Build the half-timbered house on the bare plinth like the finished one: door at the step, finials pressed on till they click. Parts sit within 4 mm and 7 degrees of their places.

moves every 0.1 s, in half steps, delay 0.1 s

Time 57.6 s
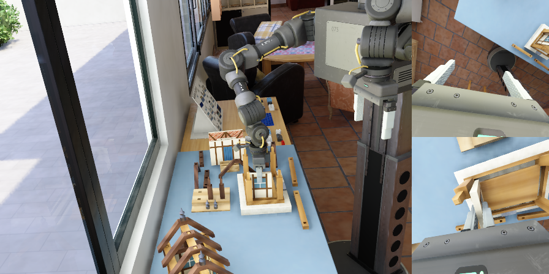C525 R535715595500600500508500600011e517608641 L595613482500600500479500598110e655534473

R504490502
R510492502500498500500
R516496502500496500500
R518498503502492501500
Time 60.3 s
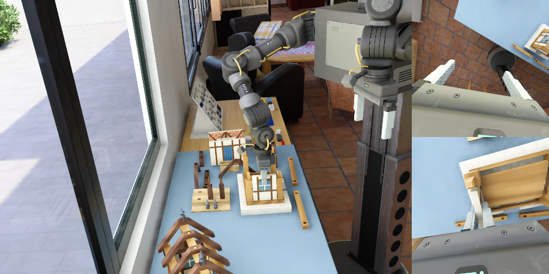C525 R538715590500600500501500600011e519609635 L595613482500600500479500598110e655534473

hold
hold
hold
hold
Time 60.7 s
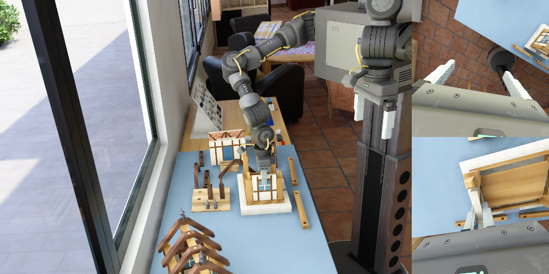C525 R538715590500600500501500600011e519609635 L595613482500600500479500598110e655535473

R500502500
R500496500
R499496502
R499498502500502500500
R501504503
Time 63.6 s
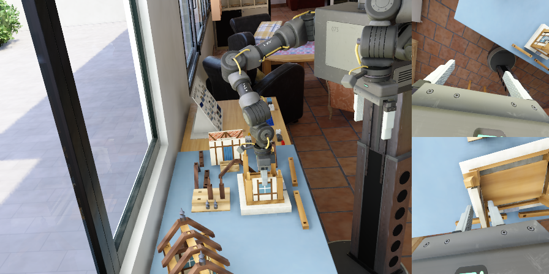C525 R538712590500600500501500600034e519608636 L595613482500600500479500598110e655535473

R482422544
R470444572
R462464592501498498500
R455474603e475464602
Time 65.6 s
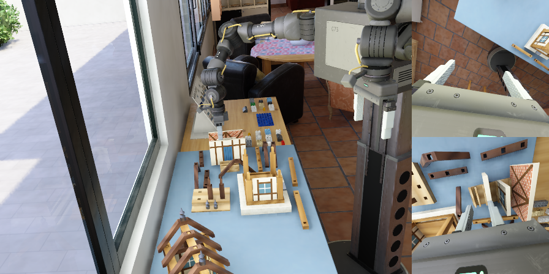C525 R498705682501600500497500600034e523593720 L595613482500600500479500598110e655534473

R491512522
hold
hold
hold
hold
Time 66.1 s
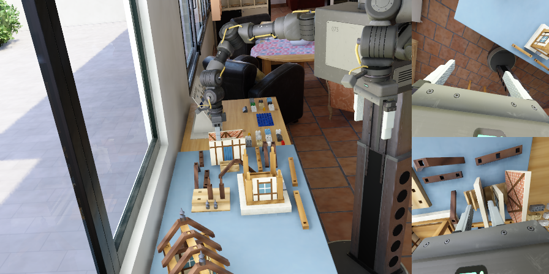C525 R497707686500600499497501600034e524595722 L595613482500600500479500598110e655534473

R500514500502500501500
R500532500503502499500
R502554501
R500560500
R500548500
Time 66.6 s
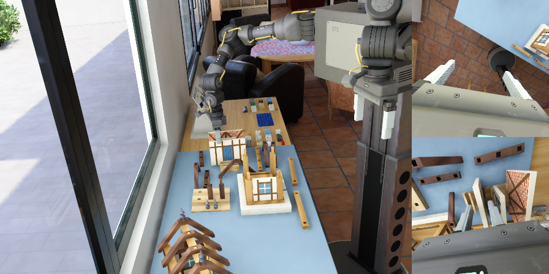C525 R497713686500600500497500600034e523598719 L595613482500600500479500598110e655534473

R500526500
R502510501
hold
R500500500
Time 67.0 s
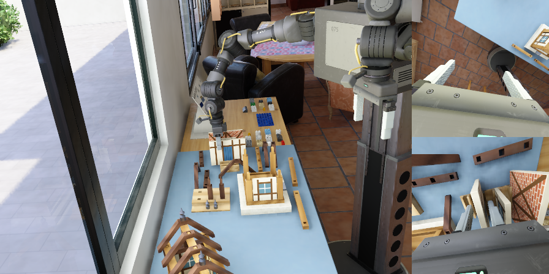C525 R497720686501600501497499600034e522603716 L595613482500600500479500598110e655534473

hold
hold
R500500500500500500466
hold
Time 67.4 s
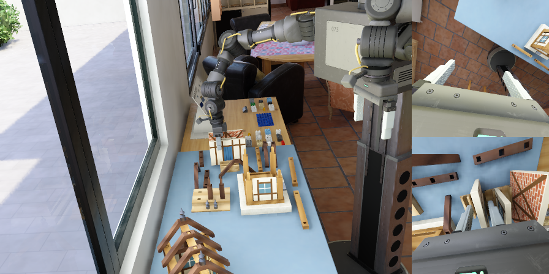C525 R497720686500600501497499600034e522603716 L595613482500600500479500598110e655534473

hold
hold
hold
hold
R500490500
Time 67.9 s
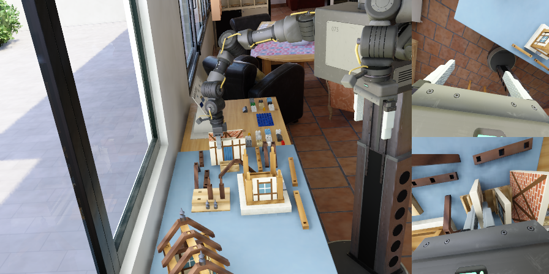C525 R497720686500600501497499600012e522603716 L595613482500600500479500598110e655534473

R500476500
R500458500
R503442499e503462519
R509424489500494500500e504452521
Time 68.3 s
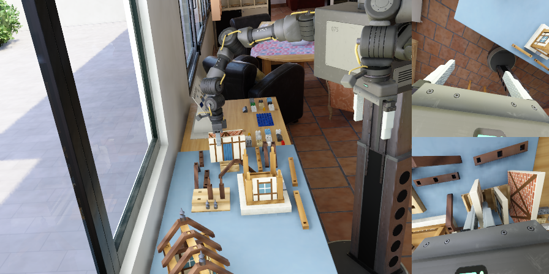C525 R496714686500600500497500600012e523600718 L595613482500600500479500598110e655534473

R520408474500486500500e503446519
R532406455500476500500e503452514
R543416438500466500500e493462495
R550424426501460498500
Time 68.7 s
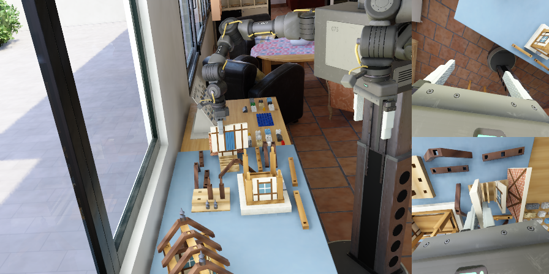C525 R501697680499600500485499599012e524590722 L595613482500600500479500598110e655534473

R552428422501460498500
R552430422501460498500
R553432425501458498500
R553430425501458498500
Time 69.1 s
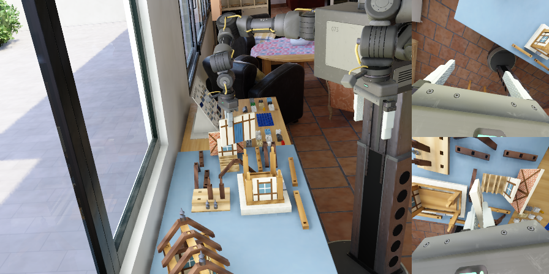C525 R512682664499600501458499591012e520583717 L595613482500600500479500598110e655534473

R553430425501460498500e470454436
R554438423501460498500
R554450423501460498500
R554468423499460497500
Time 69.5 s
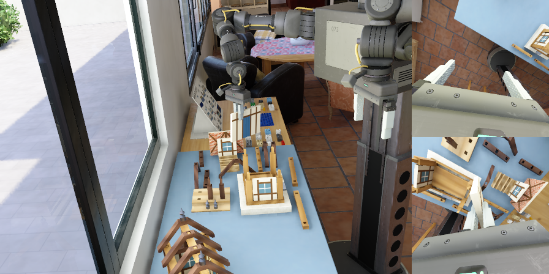C525 R523669649499600501434499575012e515575705 L595613482500600500479500598110e655534473

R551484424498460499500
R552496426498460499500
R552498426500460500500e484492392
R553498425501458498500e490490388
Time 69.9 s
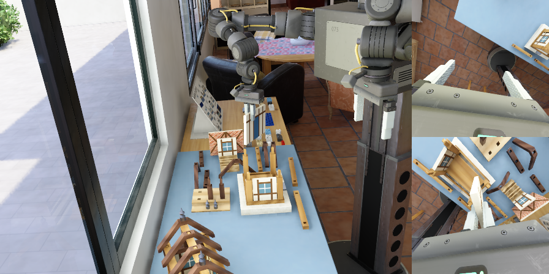C525 R533666634499600500415499553012e510573686 L595613482500600500479500598110e655534473

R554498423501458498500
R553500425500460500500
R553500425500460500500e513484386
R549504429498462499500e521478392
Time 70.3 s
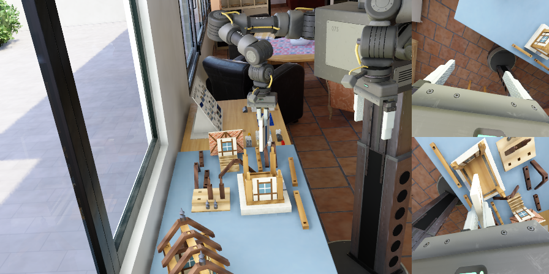C525 R544666618499600501404499526012e509572663 L595613482500600500479500598110e655534473

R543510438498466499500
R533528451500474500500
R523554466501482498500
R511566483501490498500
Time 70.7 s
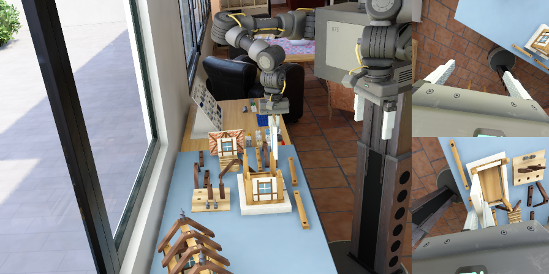C525 R553670606499600501400499504012e513571643 L595613482500600500479500598110e655535473

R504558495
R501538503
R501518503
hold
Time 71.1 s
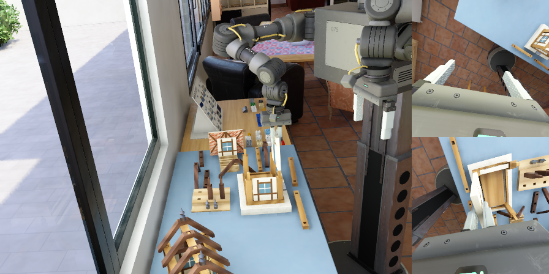C525 R554680605500600500400500501012e513582640 L595613482500600500479500598110e655534473

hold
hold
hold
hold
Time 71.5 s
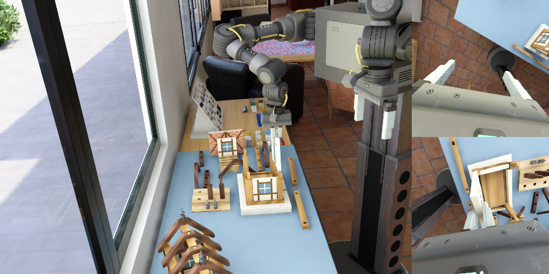C525 R554680605500600499400500501012e513582640 L595613482500600500479500598110e655535473

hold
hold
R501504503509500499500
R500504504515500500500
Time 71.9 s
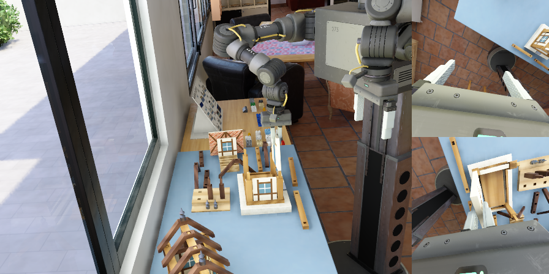C525 R554680605500600500400500501012e513582640 L595613482500600500479500598110e655535473

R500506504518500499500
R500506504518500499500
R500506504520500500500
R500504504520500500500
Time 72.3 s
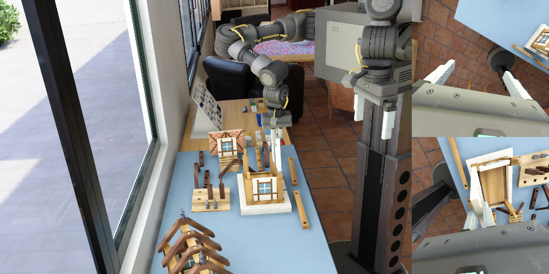C525 R554681605500600509400500501012e515582636 L595613482500600500479500598110e655535473

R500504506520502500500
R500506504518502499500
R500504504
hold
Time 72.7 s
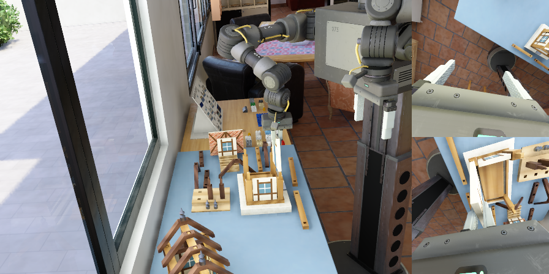C525 R554681605500598519400500502012e518582630 L595613482500600500479500598110e655535473

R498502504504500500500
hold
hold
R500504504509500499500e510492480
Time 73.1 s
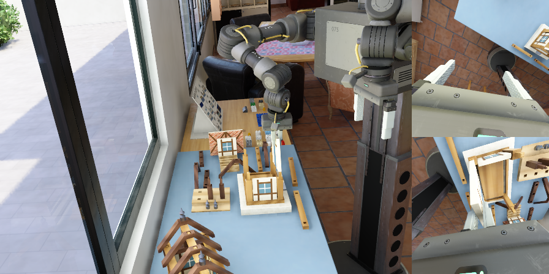C525 R554681605500598520400500502012e518582629 L595613482500600500479500598110e655535473

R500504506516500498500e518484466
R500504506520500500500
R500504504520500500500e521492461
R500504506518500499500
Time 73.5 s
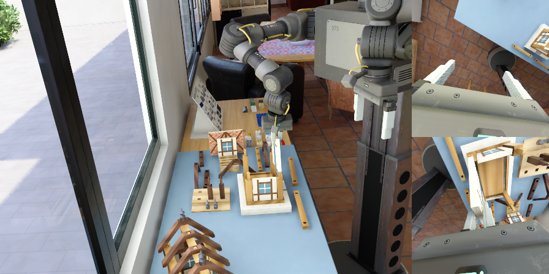C525 R554682606500596527400500502012e520580625 L595613482500600500479500598110e655534473

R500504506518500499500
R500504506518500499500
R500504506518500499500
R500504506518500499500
